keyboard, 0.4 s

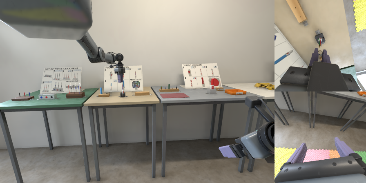R 301 257 355, 7 65 76, 94 -30 17, 94. L -156 194 1217, 0 100 0, -53 0 -85, 16. Base. Camera 340, -1 24 97, 100 2 0

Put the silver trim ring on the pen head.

L> d14 s5 x6
